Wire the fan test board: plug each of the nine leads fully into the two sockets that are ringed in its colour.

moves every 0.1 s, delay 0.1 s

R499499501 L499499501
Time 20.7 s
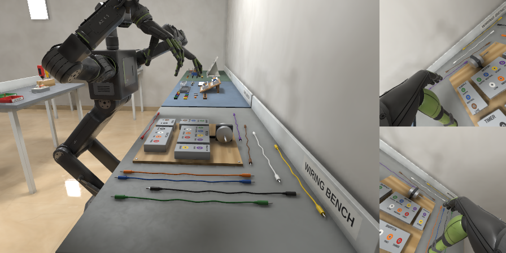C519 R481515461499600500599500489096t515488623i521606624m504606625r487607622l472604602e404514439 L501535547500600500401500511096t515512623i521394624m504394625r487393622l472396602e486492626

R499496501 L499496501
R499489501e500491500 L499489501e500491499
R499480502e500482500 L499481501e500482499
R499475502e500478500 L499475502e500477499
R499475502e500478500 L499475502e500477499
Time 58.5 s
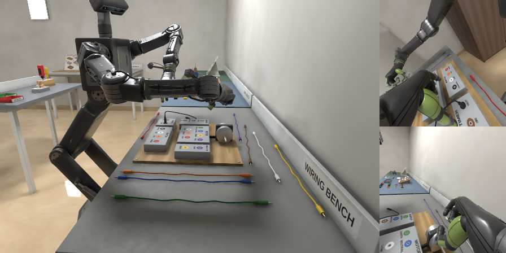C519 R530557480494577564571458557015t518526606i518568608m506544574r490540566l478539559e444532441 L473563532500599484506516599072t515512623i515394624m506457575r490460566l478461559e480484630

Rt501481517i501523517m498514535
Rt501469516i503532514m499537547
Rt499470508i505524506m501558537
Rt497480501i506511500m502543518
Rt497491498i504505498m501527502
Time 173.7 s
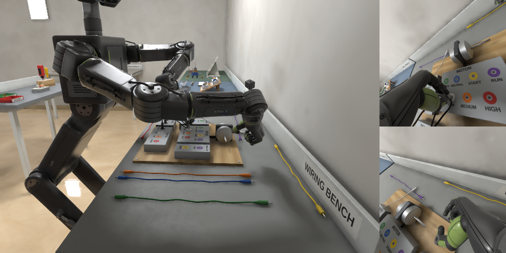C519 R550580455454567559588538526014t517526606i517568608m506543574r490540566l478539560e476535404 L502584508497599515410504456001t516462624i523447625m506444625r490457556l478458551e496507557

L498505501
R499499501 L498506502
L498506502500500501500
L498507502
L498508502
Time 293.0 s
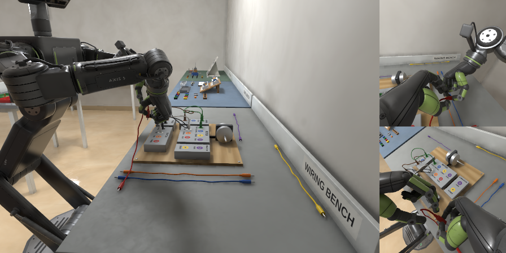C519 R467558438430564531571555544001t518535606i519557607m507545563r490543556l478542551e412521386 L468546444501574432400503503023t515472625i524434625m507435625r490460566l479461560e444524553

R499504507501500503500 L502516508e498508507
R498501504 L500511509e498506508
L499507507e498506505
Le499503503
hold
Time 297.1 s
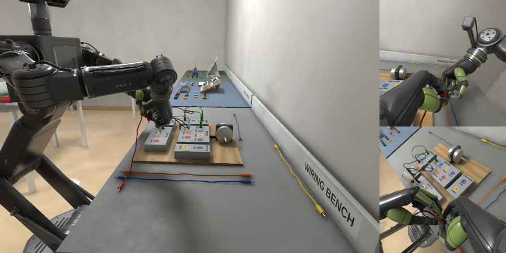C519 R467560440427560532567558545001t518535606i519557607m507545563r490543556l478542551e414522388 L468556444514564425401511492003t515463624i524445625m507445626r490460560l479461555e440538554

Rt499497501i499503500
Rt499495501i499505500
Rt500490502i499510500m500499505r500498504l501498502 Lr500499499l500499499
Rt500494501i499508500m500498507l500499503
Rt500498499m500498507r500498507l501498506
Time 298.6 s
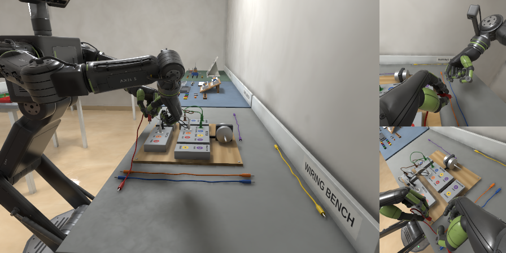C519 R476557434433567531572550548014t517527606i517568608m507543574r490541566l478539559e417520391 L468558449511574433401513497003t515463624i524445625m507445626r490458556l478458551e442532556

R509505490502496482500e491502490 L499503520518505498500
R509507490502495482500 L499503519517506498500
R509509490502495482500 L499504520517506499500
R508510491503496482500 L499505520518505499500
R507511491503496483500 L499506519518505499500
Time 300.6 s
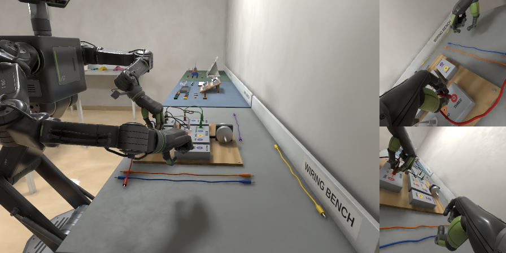C519 R495582415528588539553452570014t517527606i517568608m507543574r490541566l478539560e397543382 L468581473509599508406506532003t515463624i524445625m507445626r490458556l478458551e445517553

hold
L499500500501500500500
L500502500502500501500
L500504499503500502500
L500505499503500501500
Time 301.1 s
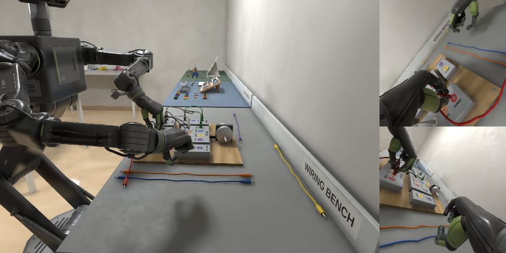C519 R495581415528588539553452571014t517527606i517568608m507543574r490541566l478539560e398543382 L468581473508599509405505532003t515463624i524445625m507445626r490458556l478458551e445517552

L500506500502500501500
L499505502
L499504502501500500500
L499503502
Lt501485495i498507498m499508496r500499500
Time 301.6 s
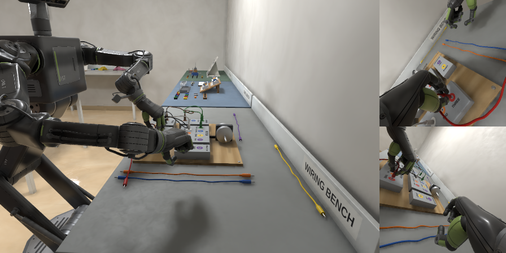C519 R495581415528588539553452571014t517527606i517568608m507543574r490541566l478539560e398543382 L468584473507599513405502532003t515463624i524445625m507445626r490458556l478458551e445519550

Lt501483494i498508497m499509495
Lt502481493i498509497m499510495
L499502502
hold
L499503502
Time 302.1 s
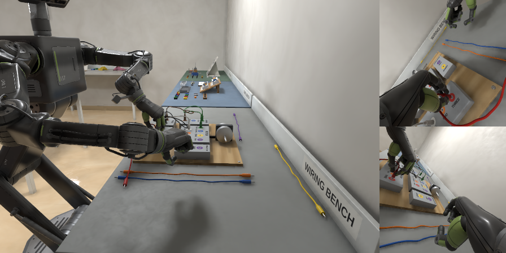C519 R495581415528588539553452570014t517527606i517568608m507543574r490541566l478539560e398543383 L468584473507599513405502532002t515463624i524446625m506446625r490457556l478458551e445519550

L499505502500500501500
L498507502
L498509503
L498509503501500501500
L498511503
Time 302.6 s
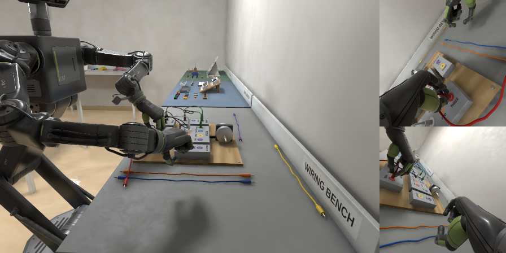C519 R495581415528588539553452571014t517527606i517568608m507543574r490541566l478539560e398543383 L468585473506599513405502533002t515463624i524446625m506446625r490457556l478458551e445520550

L498512503
L498512504
hold
hold
R495499500499502501500
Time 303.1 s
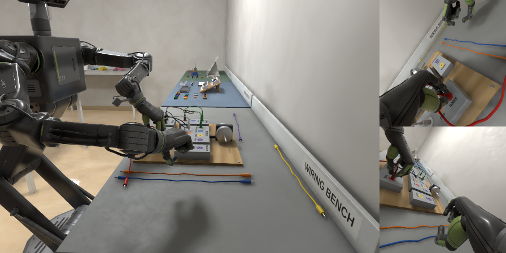C519 R495581415528588539553452570014t517527606i517568608m507543574r490541566l478539560e398543383 L468587473506599513405502533001t515462624i524446625m506446625r490457556l478458551e445521550

R489500499498505503500t500503499i500497499m500500499l501500499 L498507503t501488496i499504498m500504498r500501502l500501501
R481501497497509505500t500501500i500499500m499500500l501500500 L498506502t500500499i500495500m500495500r500501504l501502505
R474502495496513506500t501504499i501496499m500500499r500500499l500500499 L498505502t500508500i500490500m500489500r500502508l501503506
R470501494495515507500t500499500i500500501m500500501r500500501l500500501 L498504502t500510500i500489500m500489500l501502506
R468499495495515508500t500502499i500497499m500500499r500500499l500500499 L499499501t499510501i500491500m500491501r500501505
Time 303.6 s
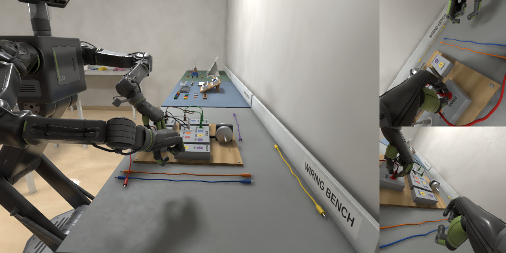C519 R488583413526591531564459565011t517528606i517566607m506543574r490541566l479539559e387540376 L468588473505599514405501533008t515464624i524441625m506441625r490459560l478460555e444521550

R467498495495515509500t500499501i500501501m500500501r500500501l500500501 L500495501t500504500i500497500m500497500
R467499495496516509500 L500494501t500501500r500500502l500500502e501494498
R469500495496516508500e476472489 L500492500m500501500
R469501494495516509500 L499488500
R470503494495516509500 L499479500
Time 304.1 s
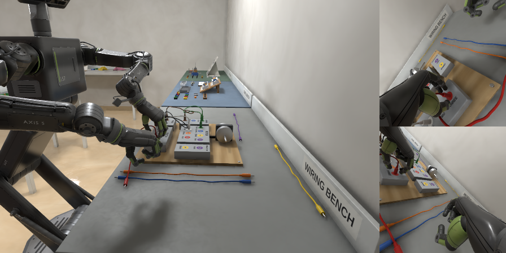C519 R470583409518597516586476546011t517529606i518566608m506543574r490541566l479539560e371525367 L468586473505599514405501533023t515472624i524434625m506434625r490460566l478461559e445519549

R470509495495516509500 L499473501
R473512495495516508500 L500466502
R477516495496515508500 L499463502499499500500
R483519497496513507500 L500465500496499501500
R488521498497510505500 L501470500492498501500e500487509
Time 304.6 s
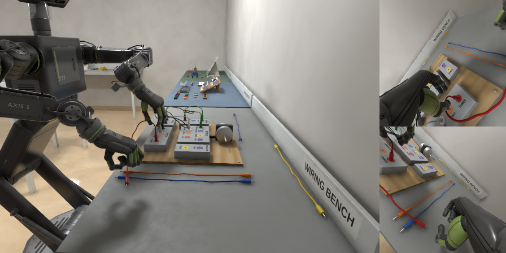C519 R455589405505600503598494520011t517528607i518566608m506543574r490541566l479539560e364518365 L468571473505599513405501532023t515472624i524434625m506434625r490460566l478461560e445512551

R493517500498506503500 L503477499488497502500
R497510500 L504482498484495502500
R499505501 L505486497482495503500
L506488496482495502500
L507490495482495502500
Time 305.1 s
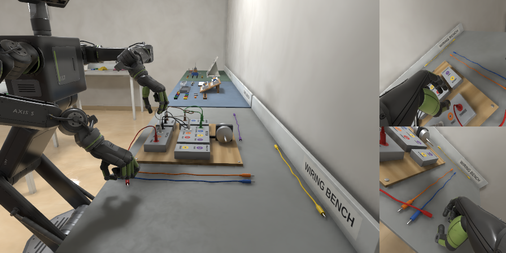C519 R452597404500600500599500510011t517528607i518566608m506543574r490541566l479539560e365521365 L470560470502599489403504525023t515472624i524434625m506434625r490460566l478461560e445511559

L507491494482495502500
L508492493482495503500
L508492493482495503500e497515509
L508493493482494502500e497516508
L508493493482494502500e497516507
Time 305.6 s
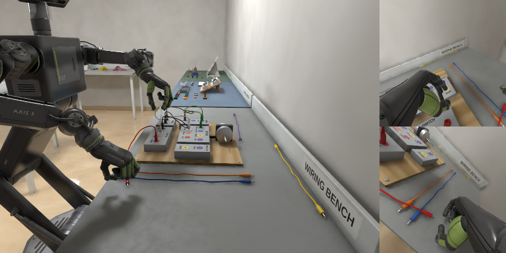C519 R452597404500600500599500511011t517528607i518566608m506543574r490541566l479539560e365521365 L474555465499592460401506515023t515472624i524434625m506434625r490460566l478461560e444519566

L507494494482495502500
L506492494483496502500
L504495496488497501500
L503496498492497501500
L501497499
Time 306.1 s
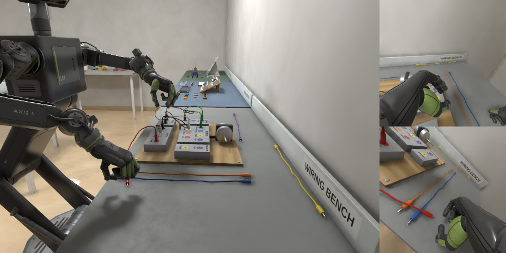C519 R452597404500600500599500511011t517528607i518566608m506543574r490541566l479539560e365521365 L479551460501574433400505503023t515472624i524434625m506434625r490460566l478461560e442528569

hold
hold
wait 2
R499500503
R500502507500498500500
R500505511500496500500
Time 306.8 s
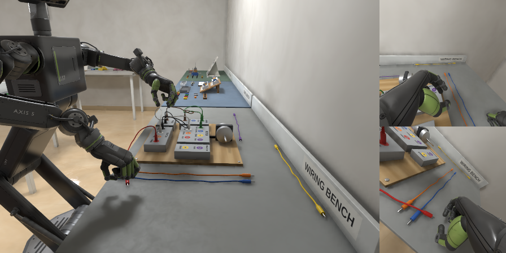C519 R452597404500600500599500511011t517528607i518566608m506543574r490541566l479539560e365521365 L479551459502572430400504502023t515472624i524434625m506434625r490460566l478461560e442529569

R501508514500495500500
R501510515500495500500
R501510514499496500500
R500510510499497500500
R499509505
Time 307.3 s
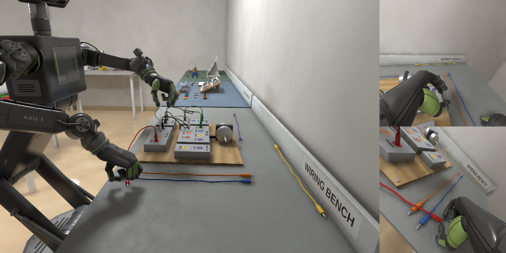C519 R452602411500600500598500519011t517528607i518566608m506543574r490541566l479539560e369526367 L479551459502572430400504502023t515472624i524434625m506434625r490460566l478461560e442529569

R499506502
R500503501
hold
hold
R499499501
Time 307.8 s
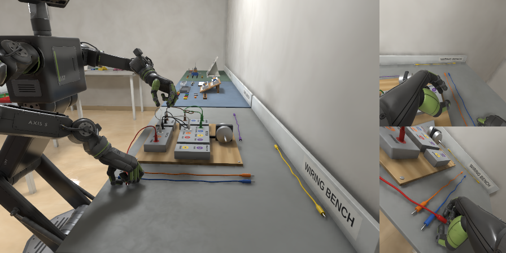C519 R453606412500600499598500520011t517528607i518566608m506543574r490541566l479539560e370528367 L479551459502572430400504502023t515472624i524434625m506434625r490460566l478461560e442529569

hold
Rt500505500i500495500
hold
Ri500494500
Ri501494500
Rt500501500i501494500
Rt500501500i501494500
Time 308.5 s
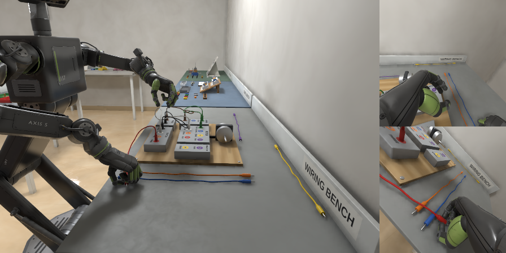C519 R453606412500600499598500520002t517533607i518559609m506543574r490541566l479539560e370528367 L479551459502572430400504502023t515472624i524434625m506434625r490460566l478461560e442529569

Rt500500499i500498498
Rt501504497i501495496m500500498r500500498l500500498
Rt501508495i501493494m500500497r500500497l501500497
Rt501509495i502492495m500500497
R499498501t501510496i502491496m500500497r500500497l501501497
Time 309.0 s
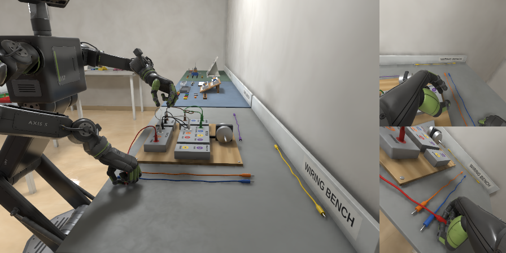C519 R453606412500600499598500520000t518534605i519556607m507543572r490541564l479539558e370528367 L479551459502572430400504502023t515472624i524434625m506434625r490460566l478461560e442529569

R499495501t501509496m500500497r500500497
R499491501m500500497l500500498
R500485501501500501500m500500497r500500497l500500498
R501478502502500502500
R503472504505500504500m500500497r500500497l500501498
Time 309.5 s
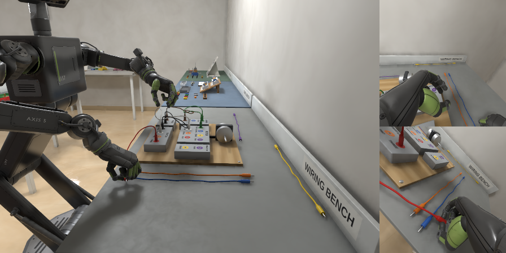C519 R453601412499600501598501520000t518535606i520556608m507543568r491540560l479540554e369527367 L479551459502572430400504502023t515472624i524434625m506434625r490460566l478461560e442529569

R506468507508501506500 L499498498
R511466511511502509500i500491495m500500497r499501498l500501498 L499496491
R515466515513501511500 L499493482
R518468519514501512500 L499491473e505494473
R519470521515501512500m500501499r500501499l500501499 L499489467e505491468
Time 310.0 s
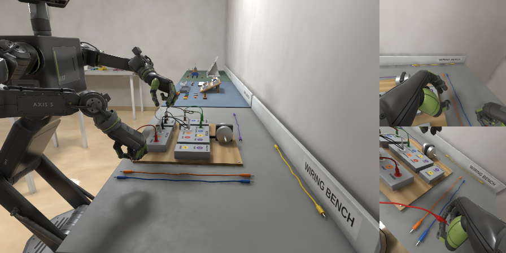C519 R458584418484597519597512519000t518535606i519556608m507544564r490541557l478541552e374525367 L479549453502572430400504502023t515472624i524434625m506434625r490460566l478461560e442528564

R521472523515501512500 L499493470499501499500e503494470
R522474525514502512500 L498499477
R522475526514502512500m500501499r500501499 L499505490500500500500
R522476526514502512500 L500510501
R521477524513502511500 L500512507
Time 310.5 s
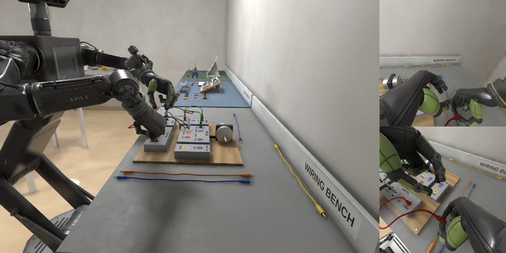C519 R470570431464582545593529522001t518535606i519556608m507545563r490542556l478542551e392529374 L479549441501571430400504502023t515472624i524434625m506434625r490460566l478461560e444526551

R519479522512501510500e530500519 L499511509
R514483516510501508500e522498515 L499508507
R508488510506501505500 L498505504
R503493505503501502500 L498502502
hold
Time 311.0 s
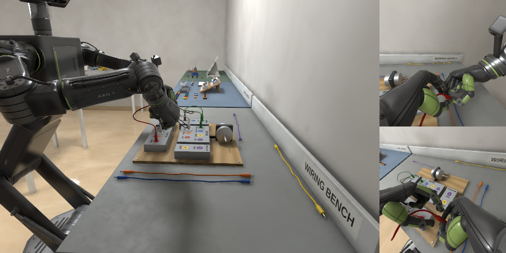C519 R478561440454567558588538526001t518535606i519556608m507545562r490543556l478542551e405530383 L479554444501571430400504502023t515472624i524434625m506434625r490460566l478461560e443530554

hold
hold
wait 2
L499498500503500500500
L498498498506501500500
L498499496507501500500
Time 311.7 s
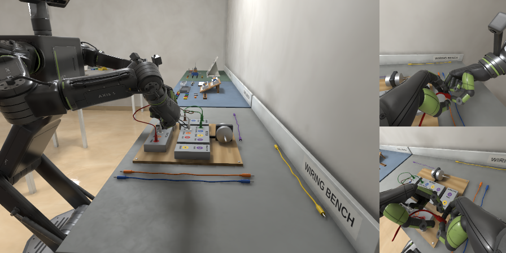C519 R478561440454566559589538526001t518535606i519556608m507545562r490543556l478542551e406530383 L479554444501574432400504503023t515472624i524434625m506434625r490460566l478461560e443529554

L498499496507501501500
L499498498505501501500
L499499500502500500500
hold
hold
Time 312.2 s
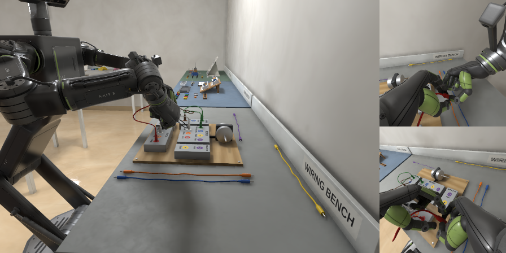C519 R478561440454566559589538526001t518535606i519556608m507545562r490543556l478542551e406530383 L479555442500579439400503504023t515472624i524434625m506434625r490460566l478461560e444525549

Lt500496500i500504500m500505500
hold
Li500505500m500505500
Lt500497500i500505500m500505500
Lt500497500i500505500m500505500
